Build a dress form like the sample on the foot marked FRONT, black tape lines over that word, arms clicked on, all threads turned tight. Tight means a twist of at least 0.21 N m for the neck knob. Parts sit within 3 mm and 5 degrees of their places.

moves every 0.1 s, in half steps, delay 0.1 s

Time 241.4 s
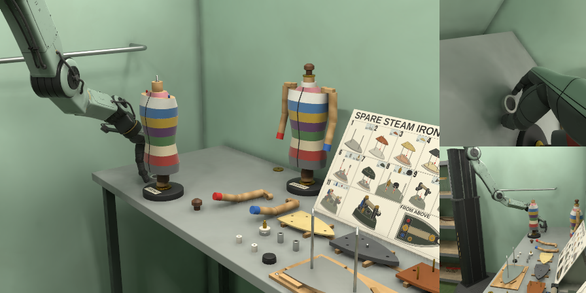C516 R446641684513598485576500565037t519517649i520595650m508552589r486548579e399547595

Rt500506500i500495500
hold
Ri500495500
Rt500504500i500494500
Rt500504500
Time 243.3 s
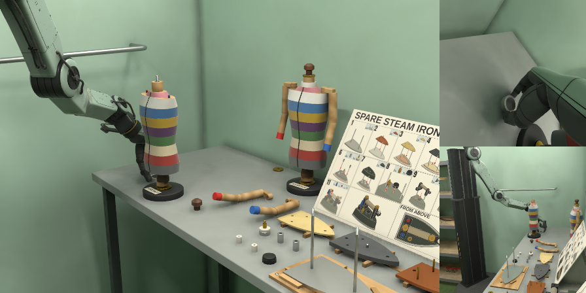C516 R446638684514598485576500565023t519526648i520585650m508552578r486550570e398548593

R498416501500492500500t500510499i501490498
R497406505498486500500i502489498m500502499r500502498
R496400509498482500500t501511498
R494396509500478502500
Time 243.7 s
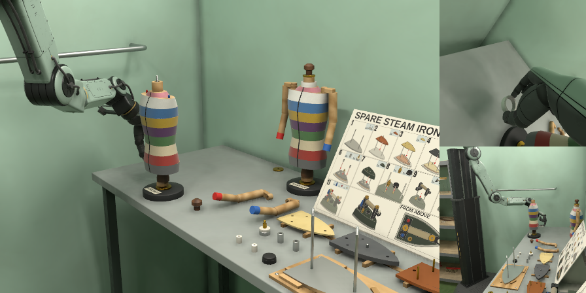C516 R445618685516598486570499572025t519526649i520584650m508554576r486552567e397551586

R493392504500478502500
R492390498498484500500
R492390492498488500500
R493392486498492501500
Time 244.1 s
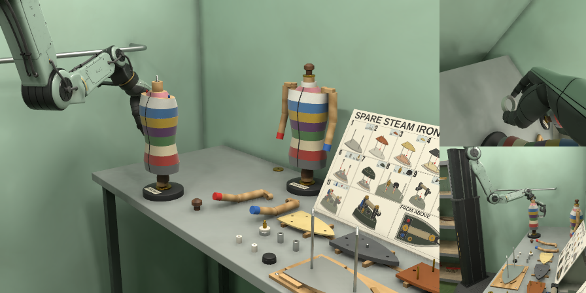C516 R444593685517598489559499581025t519526649i520585650m508554576r486552567e397552583

R499392479498496501500
R506394475498496500500
R513398466498496500500
R519402457498496501500
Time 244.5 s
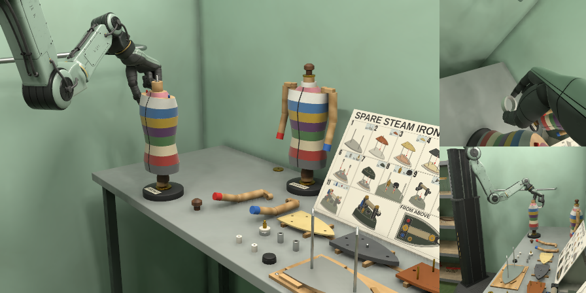C516 R444570679518598489556499583025t519526649i520585650m508554576r486552567e398552584

R528408447498494501500
R534420436498494501500
R536434429498494501500
R536446429498492500500
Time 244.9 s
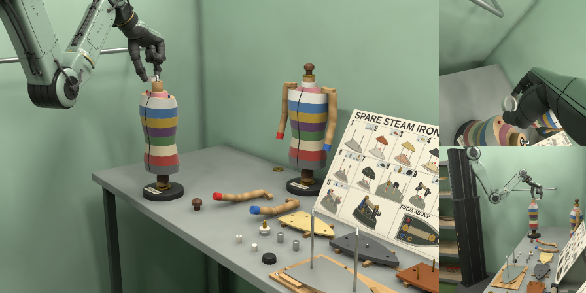C516 R451553666518598490552499585025t519526649i520585650m508554576r486552567e402551583

R532460438498492500500
R525474450
R516486469498498501500
R507494487
